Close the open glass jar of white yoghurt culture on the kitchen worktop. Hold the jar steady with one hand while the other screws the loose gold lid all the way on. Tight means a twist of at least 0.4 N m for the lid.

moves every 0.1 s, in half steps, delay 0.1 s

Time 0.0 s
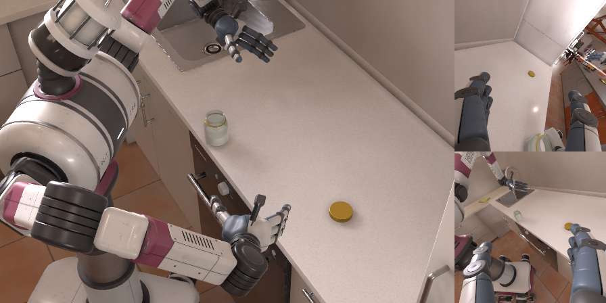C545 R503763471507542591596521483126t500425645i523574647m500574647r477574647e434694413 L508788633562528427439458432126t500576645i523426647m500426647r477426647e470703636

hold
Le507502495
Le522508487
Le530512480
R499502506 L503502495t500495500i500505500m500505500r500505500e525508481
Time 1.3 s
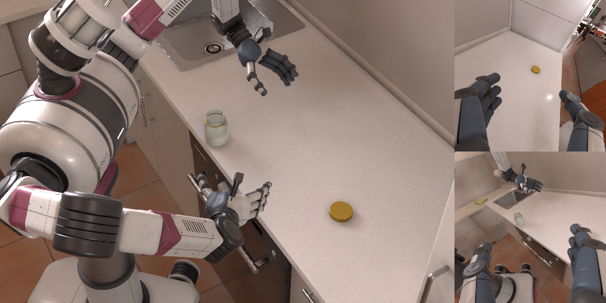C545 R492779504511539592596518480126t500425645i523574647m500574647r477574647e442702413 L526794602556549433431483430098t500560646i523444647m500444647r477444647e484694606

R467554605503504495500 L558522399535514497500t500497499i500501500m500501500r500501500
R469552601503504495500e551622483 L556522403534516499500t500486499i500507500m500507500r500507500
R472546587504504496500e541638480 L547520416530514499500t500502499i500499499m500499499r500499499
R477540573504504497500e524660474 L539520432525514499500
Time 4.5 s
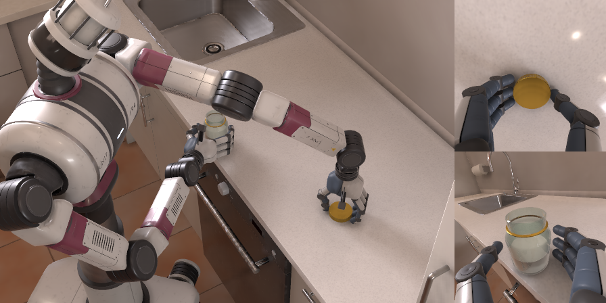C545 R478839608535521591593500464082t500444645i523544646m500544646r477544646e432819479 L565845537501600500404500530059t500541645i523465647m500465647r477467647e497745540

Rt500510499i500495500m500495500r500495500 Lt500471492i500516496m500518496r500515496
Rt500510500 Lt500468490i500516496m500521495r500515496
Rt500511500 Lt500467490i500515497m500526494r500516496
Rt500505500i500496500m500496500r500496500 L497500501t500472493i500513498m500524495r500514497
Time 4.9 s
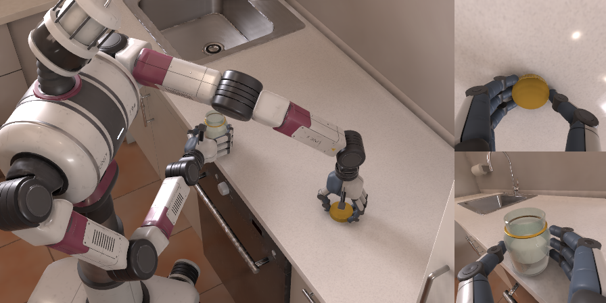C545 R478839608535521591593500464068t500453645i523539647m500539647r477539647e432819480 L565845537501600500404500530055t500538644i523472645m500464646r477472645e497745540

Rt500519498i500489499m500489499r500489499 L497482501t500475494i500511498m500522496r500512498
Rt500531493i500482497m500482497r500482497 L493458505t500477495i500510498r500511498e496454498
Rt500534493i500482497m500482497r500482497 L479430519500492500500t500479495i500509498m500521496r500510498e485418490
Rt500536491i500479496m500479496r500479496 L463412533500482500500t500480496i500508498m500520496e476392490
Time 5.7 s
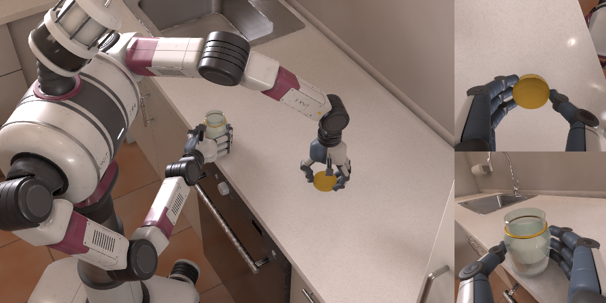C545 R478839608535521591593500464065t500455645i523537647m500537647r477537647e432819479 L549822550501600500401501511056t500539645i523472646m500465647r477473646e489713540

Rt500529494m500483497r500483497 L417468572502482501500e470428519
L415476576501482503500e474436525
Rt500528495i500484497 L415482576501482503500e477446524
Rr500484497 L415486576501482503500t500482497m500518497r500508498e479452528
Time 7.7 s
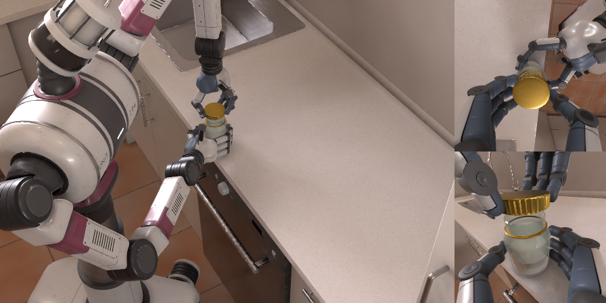C545 R478839608535521591593500464065t500455645i523537646m500537647r477537647e432819480 L479818611500600500412500453056t500539645i523473646m500465647r477473646e472681604

Rt500532493i500482497m500481497r500482497 L499508502t500478496i500508498m500519496r500509498
Rt500535491i500480496m500480496r500480496 L499516502t500467490i500514496m500525494r500515496
Rt500536491 L499522502t500465489i500515495m500526493r500516495
Rm500479496 L500524500i500515496m500527493r500516495
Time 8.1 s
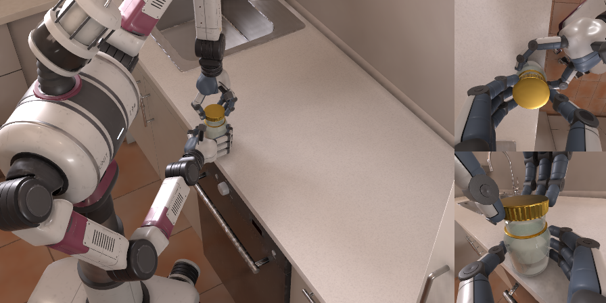C545 R478839608536521591593500464065t500455645i523537646m500537647r477537647e432819479 L479821611500600500412500453055t500539645i523473646m500465647r477473646e472683606

L500520500t500465489
Rr500479496 L500514500500504500500
L500506500500524500500
L500506500500548500500
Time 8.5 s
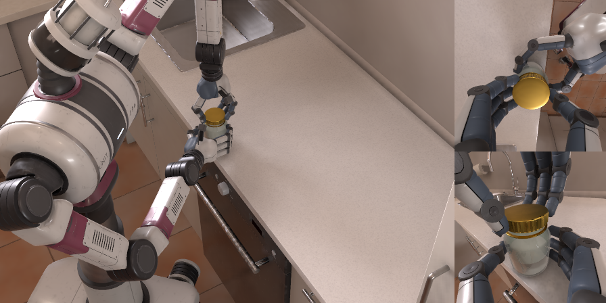C545 R478839608536521591593500464065t500455645i523537646m500537647r477537646e432819480 L479824611500600501409500459055t500539645i523474646m500466647r477474646e473686612

L500506500500576500500
L500504500499598502500
L500506500499608502500
L500506500499608502500e505506503
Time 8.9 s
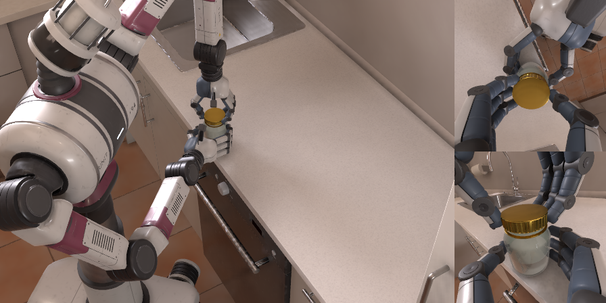C545 R478839608536521591593500464065t500455645i523537646m500537647r477537646e432819480 L479824610501600500403501522055t500539645i523474646m500466647r477474646e474686611

L500506500499608502500
L500506500500610500500e503504504
L500506500502610501500e504504502
L499506502502610501500
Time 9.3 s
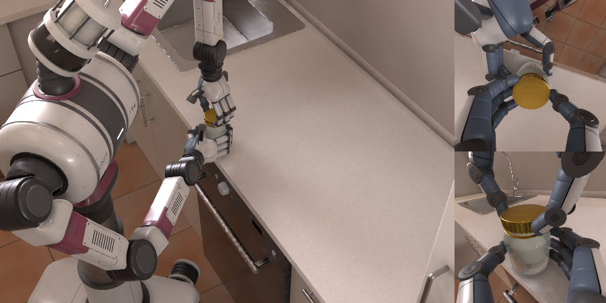C545 R478839608536521591593500463065t500455645i523537646m500537647r477537646e432819480 L479824610501600500447501585055t500539645i523474646m500466647r477474646e473686612

L500506500501610503500e506504501
R500500500500500500500 L500506500501610503500
L499506502502610501500
L499506502500610500500e503504504
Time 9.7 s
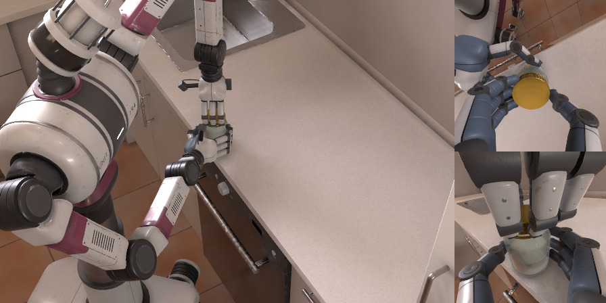C545 R478839608536521591593500463065t500455645i523537646m500537647r477537646e432819480 L479824610500600500514500599055t500539645i523474646m500466647r477474646e474686612

L499506502500610500500
L499506502503610499500e502504505
L500506500503610499500
L499506502500610500500e503506508
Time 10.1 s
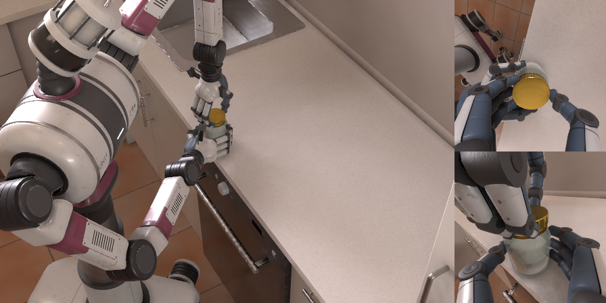C545 R478839608536521591593500463065t500455645i523537646m500537647r477537646e432820480 L478824610500600500586500551055t500539645i523474646m500466647r477474646e474687612

L499506502500610500500
L499506502501610498500e500506509
L500506500501610498500e499506511
L501506503500608500500e498506513
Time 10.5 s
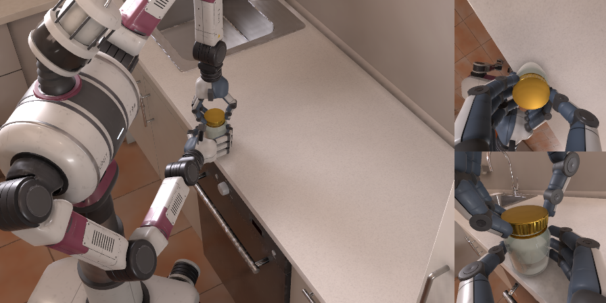C545 R478839608536521591593500463065t500455645i523537646m500537647r477537646e432820480 L478824611500600500599500484055t500539645i523474646m500466647r477474646e474687612

L501506503500610500500
L502506501500608500500e500506513
L500506500498594499500
L499506502498580499500
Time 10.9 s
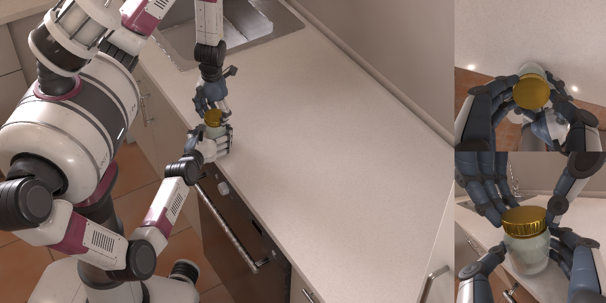C545 R478839608536521591593500463065t500455645i523537646m500537646r477537646e431820480 L478825611499600501560501420055t500539645i523474646m500466647r477474646e474687612

L501506503498564499500
L502506501500550500500
L502506501500534500500
Rt500537491m500481497r500482497 Li500516495r500511497
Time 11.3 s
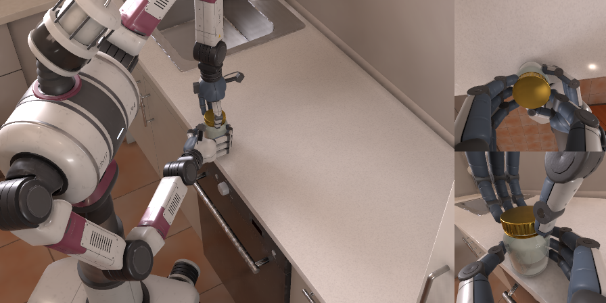C545 R478839608538521590592500461065t500454645i523536646m500536646r477536646e430820481 L478825611499600501524501403055t500539645i523472646m500466646r477477645e475687611

hold
hold
Rt500519498i500490499m500490499r500491499 L504504500498506499500t500481497i500509498m500514498r500505499
Rt500499500i500499500m500499500r500499500 L504502502498504499500t500501500i500500501m500501500r500501500
R498502499t500498500i500501500m500501500r500501500 Lt500502500i500499500m500499500r500499500
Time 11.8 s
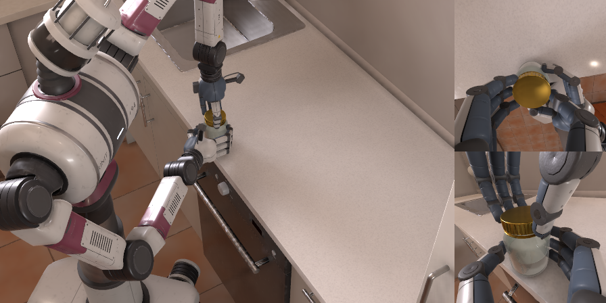C545 R478839608538521590592500461066t500453645i523537646m500537646r477537646e430820480 L478825611500600501524501403057t500540645i523471646m500465647r477477645e475687611

Rt500497500i500502500m500502500r500502500 L504496500498502499500t500502500i500498500m500498500r500497500
Rt500497500i500503500m500503500r500503500 L502474501t500503500i500496500m500497500r500496500
R499500497t500493500i500511500m500511500r500512500 L498446504496502498500t500507500i500487500m500492500r500487501
R490494479t500485500i500521500m500520500r500520500 L492416512487502494500t500516500i500479500m500485500r500472501
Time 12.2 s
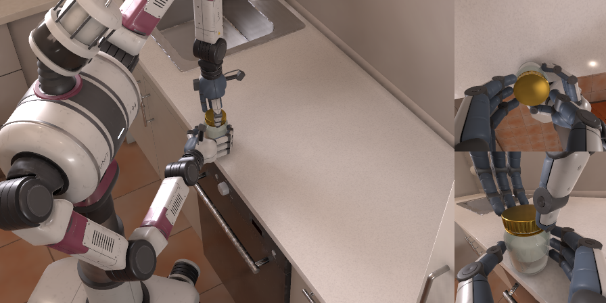C545 R478839608536521591593500463072t500450645i523540646m500540646r477539646e431820480 L478821611500600500524500403062t500543645i523468646m500463647r477474645e473685610

R483488458t500478499i500521500m500521500r500524500 L488400523475500487500t500519500i500475500m500479500r500469501e393426482
R473480437t500481500i500526500m500526500r500522501 L480404539456500480500e385448518
R469472424t500487500i500517500 L478418547444500474500t500507500e414478542
R469468424r500509500 L479444546449500477500e459504546
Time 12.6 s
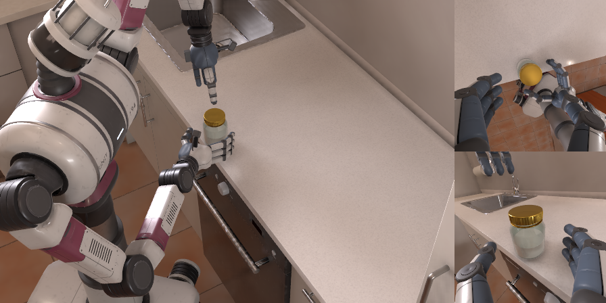C545 R473835595536521591593500463126t500428645i523572647m500572647r477569647e430822466 L475799618514595471521469407101t500561645i523442647m500442647r477442647e448671610

R474468431t500496500r500505500 L486468538462500481500e490514542
R481472448 L492486521480500490500
R487478464r500501500 L498496508
R493486483
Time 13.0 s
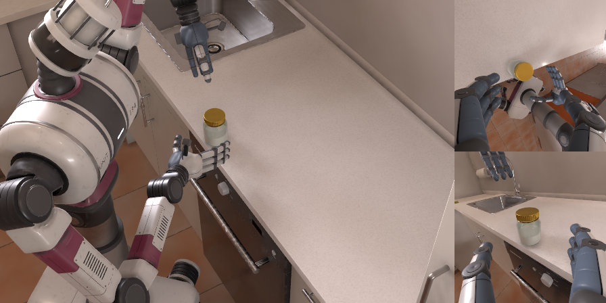C545 R469829583536521591593500463126t500424645i523574647m500574647r477574647e428822453 L473795623523587455517451414102t500561645i523442646m500441647r477441646e446673616

hold
hold
hold
hold
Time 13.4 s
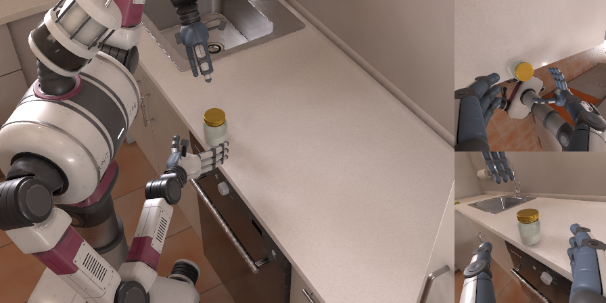C545 R468828583536521591593500463126t500424645i523574647m500574647r477574647e428822453 L473795623522587456518452414102t500561645i523442646m500441647r477441646e447673616

hold
hold
R500500500
hold
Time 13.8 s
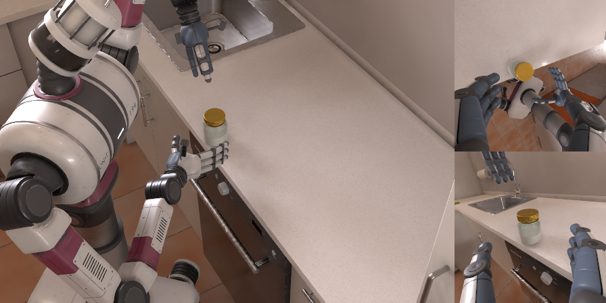C545 R468828583536521591593500463126t500424645i523574647m500574647r477574647e428822453 L473795623522587456518452414102t500561645i523442646m500441647r477441646e447673616

hold
hold
hold
hold
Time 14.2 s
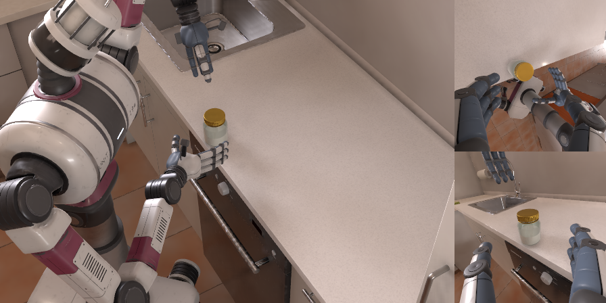C545 R468828583536521591593500463126t500424645i523574647m500574647r477574647e428822453 L473795623522587456518452414102t500561645i523442646m500441647r477441646e447673616

done
